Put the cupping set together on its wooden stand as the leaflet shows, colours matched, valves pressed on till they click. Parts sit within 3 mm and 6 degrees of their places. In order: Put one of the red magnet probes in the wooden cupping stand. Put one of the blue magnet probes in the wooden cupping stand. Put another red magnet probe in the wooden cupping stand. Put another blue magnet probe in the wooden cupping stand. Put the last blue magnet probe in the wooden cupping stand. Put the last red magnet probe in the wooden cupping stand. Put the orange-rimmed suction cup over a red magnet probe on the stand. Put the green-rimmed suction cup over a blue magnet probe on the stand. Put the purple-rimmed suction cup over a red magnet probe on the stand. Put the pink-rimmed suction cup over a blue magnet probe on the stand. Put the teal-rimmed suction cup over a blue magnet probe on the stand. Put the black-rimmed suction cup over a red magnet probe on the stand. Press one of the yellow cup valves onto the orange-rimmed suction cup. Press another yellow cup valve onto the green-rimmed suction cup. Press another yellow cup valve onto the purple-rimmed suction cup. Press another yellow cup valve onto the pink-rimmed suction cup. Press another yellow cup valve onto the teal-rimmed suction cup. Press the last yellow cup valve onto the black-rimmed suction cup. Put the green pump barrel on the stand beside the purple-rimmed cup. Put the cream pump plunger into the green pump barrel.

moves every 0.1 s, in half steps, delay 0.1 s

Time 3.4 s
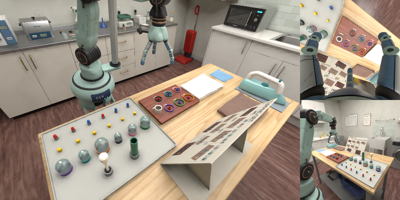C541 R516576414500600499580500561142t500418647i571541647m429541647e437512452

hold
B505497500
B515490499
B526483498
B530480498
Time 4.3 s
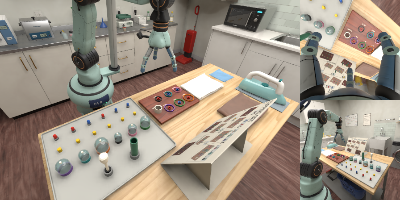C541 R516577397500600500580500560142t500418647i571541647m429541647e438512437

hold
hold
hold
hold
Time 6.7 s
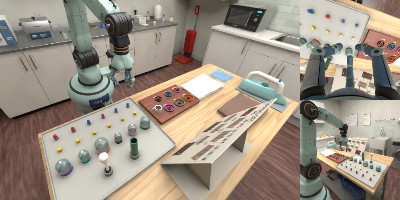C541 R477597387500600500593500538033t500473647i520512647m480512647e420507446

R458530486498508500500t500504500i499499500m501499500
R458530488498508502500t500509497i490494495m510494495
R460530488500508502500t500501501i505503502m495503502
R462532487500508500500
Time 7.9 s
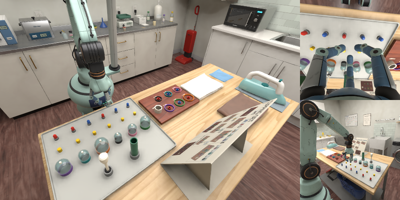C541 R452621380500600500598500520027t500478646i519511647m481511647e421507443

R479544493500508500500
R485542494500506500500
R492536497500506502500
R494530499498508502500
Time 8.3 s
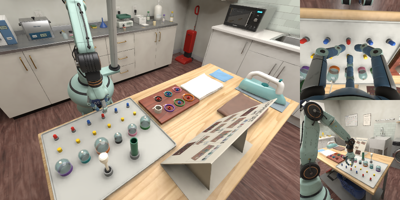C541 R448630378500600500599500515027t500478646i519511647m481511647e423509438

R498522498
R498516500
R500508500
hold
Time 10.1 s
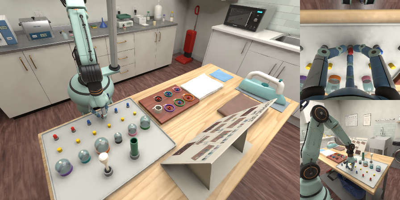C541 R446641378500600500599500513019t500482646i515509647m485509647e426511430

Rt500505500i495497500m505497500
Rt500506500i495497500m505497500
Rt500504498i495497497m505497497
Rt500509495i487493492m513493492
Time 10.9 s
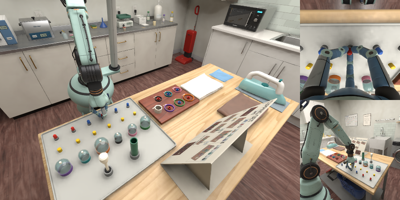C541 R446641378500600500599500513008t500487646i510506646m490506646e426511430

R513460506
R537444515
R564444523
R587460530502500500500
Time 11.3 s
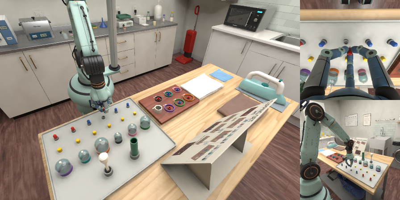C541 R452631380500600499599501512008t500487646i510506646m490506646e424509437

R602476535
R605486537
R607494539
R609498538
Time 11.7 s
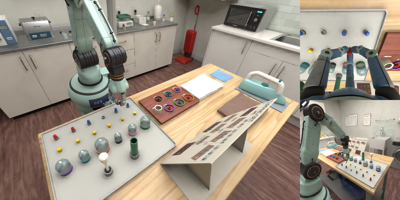C541 R473626388499600499599501512008t500487646i510506646m490506646e426509438

R609500537
R609502538
R607502539
R609502537
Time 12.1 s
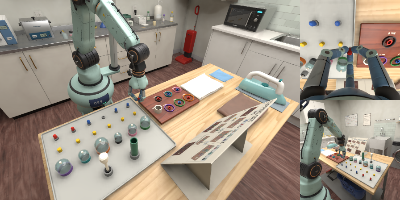C541 R497626396499600500599501512008t500487646i510506646m490506646e436513435

R609502538
R609502538
R609502538
R607502537
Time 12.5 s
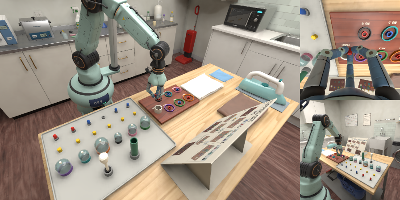C541 R520626404499600500599501512008t500487646i510506646m490506646e449519433

R607502537
R607502537
R605502537
R607502537
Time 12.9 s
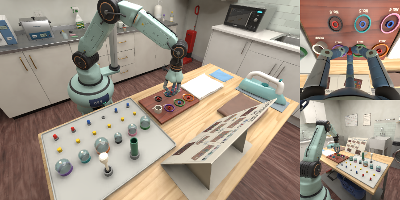C541 R544626412499600500599501512008t500487646i510506646m490506646e465528433

R602508535
R602516535
R583524530
R556532520
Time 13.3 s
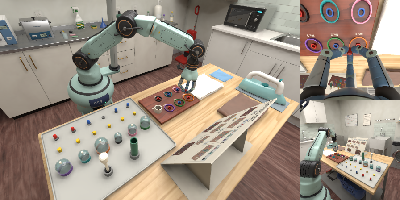C541 R566628419499600500599501512008t500487646i510506646m490506646e481544436

R528526510
R508512503
hold
R500500498
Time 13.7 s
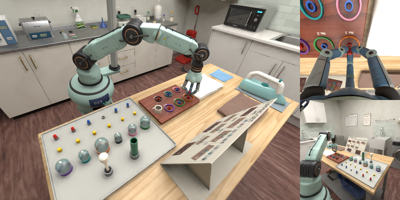C541 R571632421500600500599500512008t500487646i510506646m490506646e488553438

hold
R502506498498500502500
R503516495495500507500
R503522495493500509500
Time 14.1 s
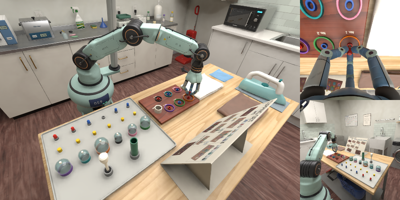C541 R571633421499600499599501512008t500487646i510506646m490506646e488553438

R501520496
R500516498
R500514500
R500512500
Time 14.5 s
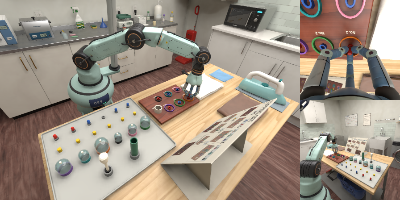C541 R572637420496600497599505512008t500487646i510506646m490506646e491558438

hold
hold
R500500500t500512493i485491490m515491490
Rt500504498i495497497m505497497
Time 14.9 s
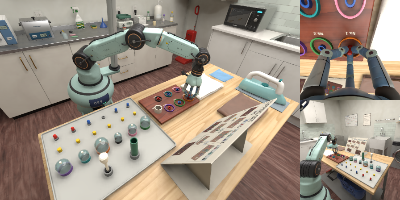C541 R572638420496600497599505512008t500487646i510506646m490506646e491558438

Rt500499500i501501500m499500500
Rt500497500i503502500m498502500
Rt500495500i504502500m496502500
Rt500488500i510506500m489506500
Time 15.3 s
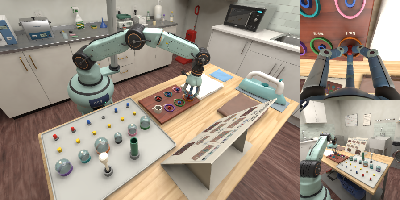C541 R572638420496600497599505512013t500485646i512507646m488507646e491558438

Rt500491500i509505500m490505500
Rt500495500m494504500
Ri502501500
hold
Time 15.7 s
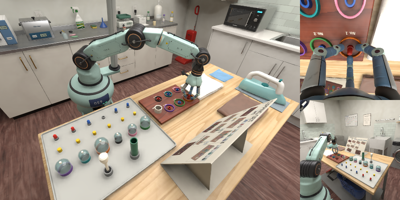C541 R572638420496600497599505512033t500475646i521512646m479512646e491558438

R500496500
R500480500
R492464497t500503500i498499500m502498500
R464456489t500504499i495497498m505497498
R432458480502500500500t500502500i498499500m502498500
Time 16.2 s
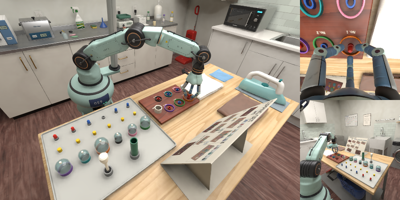C541 R570633420496600497599505512030t500477646i520512646m480512646e487552438

R409470475t500505498i493496497m507496497
R401484472t500499501i502501501m498501501
R399494471500500500500t500505498i494496497m506496497
R399498473502500500500t500497501i503502502m497502502
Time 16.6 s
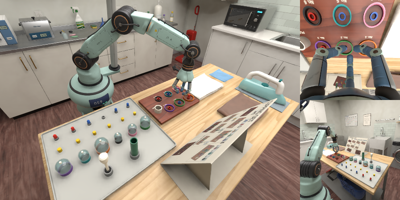C541 R553628415497600497599504512021t500480645i516509645m484509645e475537435

R397498471t500499501
R399498471
R401500470500500500500
R401500472
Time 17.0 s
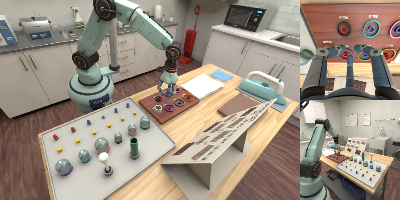C541 R531627409497600498599503512026t500479646i518511646m482510646e459524433

R399500473
R401500472502500500500
R399500471
R397500471
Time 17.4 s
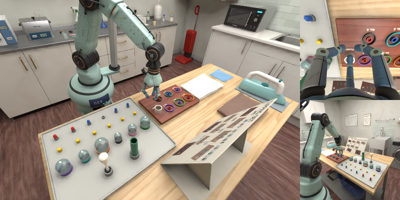C541 R509628403499600499599501512026t500479647i519511646m482511647e445516434

R399500471
R401500470500500500500
R401502470
R403506472
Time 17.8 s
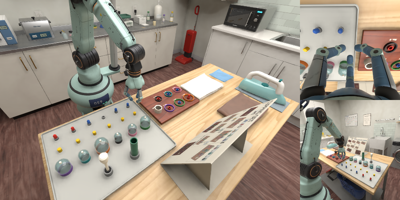C541 R487628397500600499599500512027t500479647i519511646m482511647e432511437

R405514474502500502500
R413520474
R439528481
R468530489
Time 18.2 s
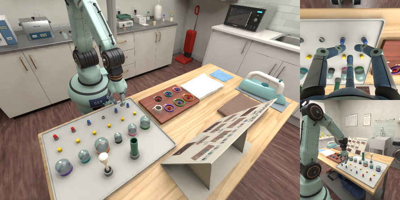C541 R466630391500600501599500513027t500479647i519511646m482511647e425509439

R487520496
hold
R500500500
hold
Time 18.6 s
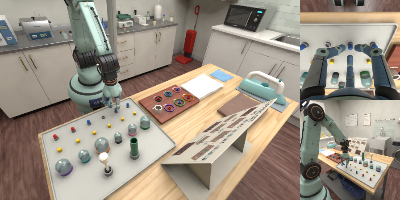C541 R461635390499600501599501513027t500479647i519511646m482511647e426509438

hold
hold
R502516498500500498500
R502530498
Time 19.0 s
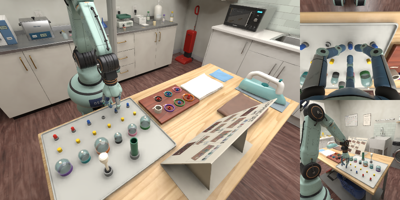C541 R462635390499600500599501513027t500479647i519511646m482511647e426509438

R502530498
R500522500
R500512500
R500504500
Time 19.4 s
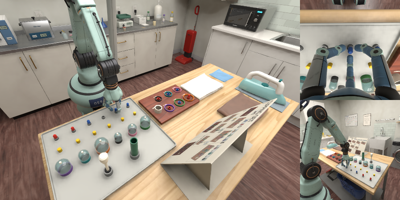C541 R462641390500600500599500513027t500479647i519511646m482511647e428511434

hold
Rt500505500i496497500m504497500
hold
Rt500505500i496497500m504497500
Rt500505500i496498500m505498500
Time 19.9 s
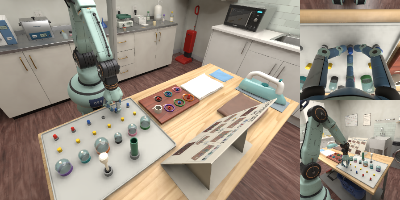C541 R462641390500600500599500513020t500482647i516509647m484509647e429511434

Rt500505500i496498500m505498500
Rt500505500i495498500m505498500
Rt500501500i499499500m502499500
Rt500506497i491495495m508495495
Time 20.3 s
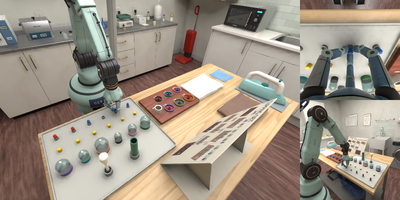C541 R462641390500600500599500513011t500487647i513508647m488507647e429511434

Rt500512493i484490489m516490489
Rt500517490i479488485m521488485
R500498500m520489486
R500484500
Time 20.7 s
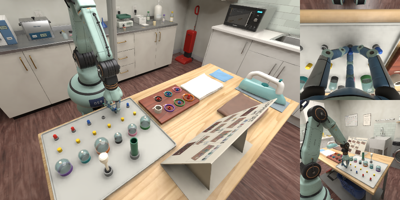C541 R462641390500600500599500513008t500489646i511506646m490506646e429511434

R504468501
R527452506
R554446510
R581454516
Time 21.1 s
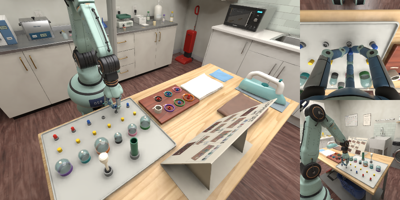C541 R464635390500600500599500512008t500489646i511506646m490506646e426509437

R598472520
R606484523
R610492522
R610496522
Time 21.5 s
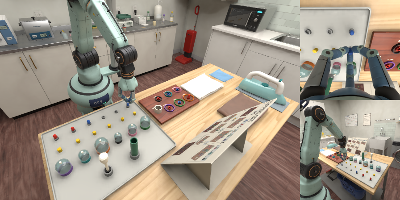C541 R484627394500600500599500512008t500489646i511506646m490506646e431511437

R610500522
R610502522
R610502522
R612500522
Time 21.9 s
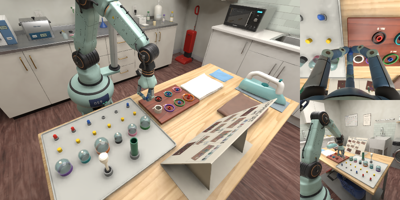C541 R508627399499600500599501512008t500489646i511506646m490506646e444516433

R612500522
R610502522
R608504522
R606510521
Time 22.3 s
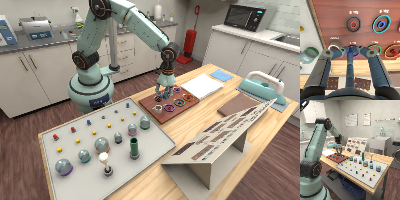C541 R532626403499600500599501512008t500489646i511506646m490506646e460525431

R600516520
R571524514
R542526508
R519518503
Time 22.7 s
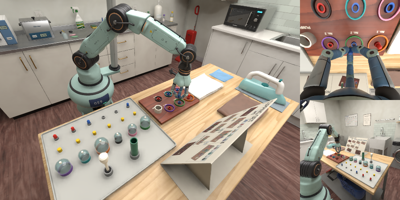C541 R553630407499600500599501512008t500489646i511506646m490506646e474538431

hold
hold
hold
R498512498
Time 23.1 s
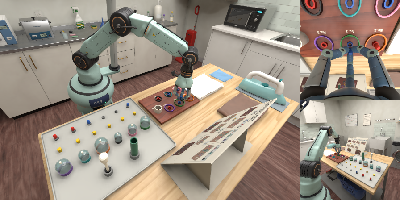C541 R555632408500600500599500512008t500489646i511506646m490506646e476540431

R496520499
R496522501
R498516500
R500514500
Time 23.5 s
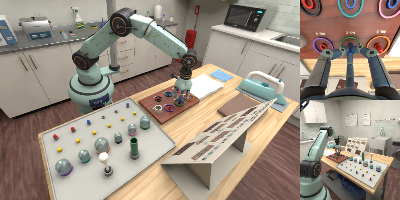C541 R554635408500600500599500512008t500489646i511506646m490506646e477541431

R500512500
R500508500
hold
hold
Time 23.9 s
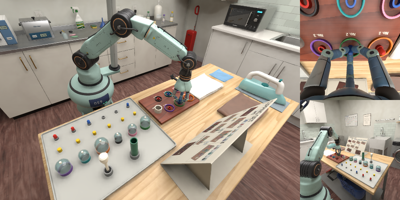C541 R554638408500600500599500512008t500489646i511506646m490506646e477542431

Rt500512494i484491491m515492491
Rt500504498i494497497m505497497
Rt500499500i501500500m499500500
Rt500497500i503501500m497501500
Rt500495500i504502500m496502500
Rt500488500i510506500m490506500
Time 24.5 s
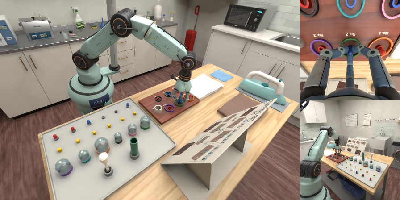C541 R554638408500600500599500512013t500486646i514507646m488507646e477542431

Ri508505500
Rt500493500i505503500
hold
hold
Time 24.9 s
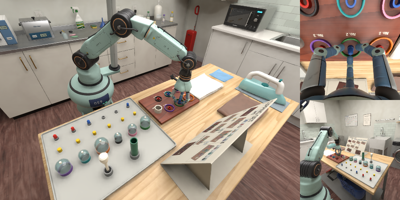C541 R554638408500600500599500512033t500475646i521512646m479512646e477542431

R500496498
R498478498
R489458496t500503500i497499500m503498500
R459452486t500504499i495497498m505497498
R427460472t500503500i498499500m503498500
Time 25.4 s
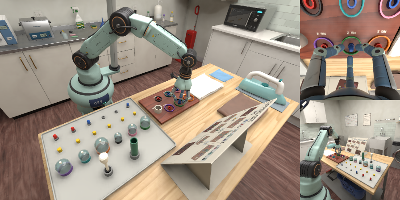C541 R553633407501600500599499512033t500476646i521512646m479512646e475539431

R406472463t500505499i494497498m506497498
R397486461t500499501i501501501m498501501
R397496461t500505498i493496497m507496497
R397498459t500498501i502501502m498501502
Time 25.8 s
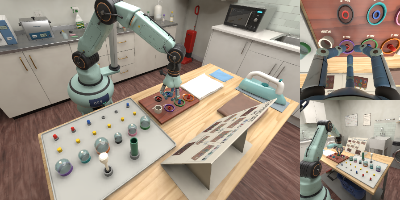C541 R535627400501600500599499512022t500480646i516509645m484510645e461527430

R397500459
R395500459498500502500m496502502
R393500459
R395500461i501501500
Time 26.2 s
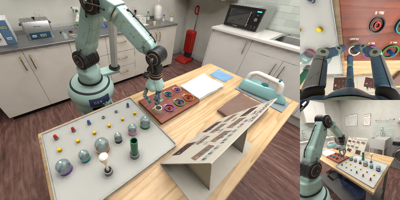C541 R512627391501600500599499513025t500479647i518510647m482510647e447519429

R399500460
R397500459
R395500459
R397500461
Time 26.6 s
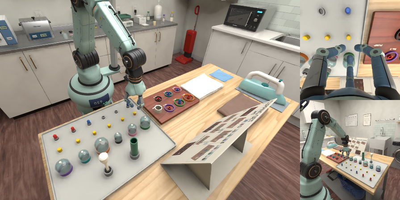C541 R489627383501600500599499512027t500479647i518511647m481511647e436514431

R397500459
R395500457
R397500459
R395498459
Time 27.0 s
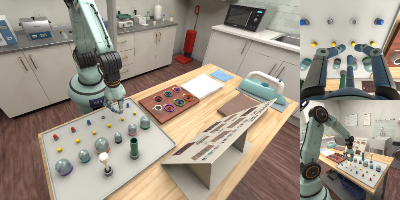C541 R466627374501600500599499513027t500479647i519511647m481511647e428511432

R395500457
R397502459
R395504457
R397506459
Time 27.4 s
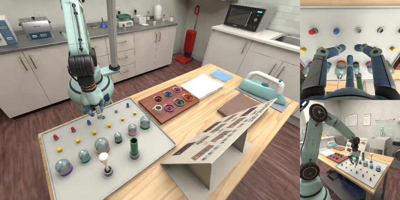C541 R443627365501600500599499512027t500479647i519511647m481511647e424511431

R399514460
R408524463498500500500
R433532471
R465534483
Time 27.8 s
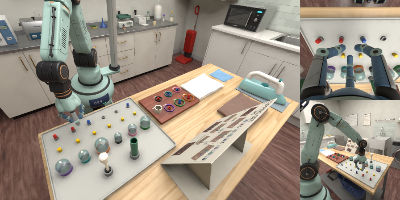C541 R421630357501600500599499512027t500479647i519511647m481511647e420512425

R487522492
hold
R500500500
hold
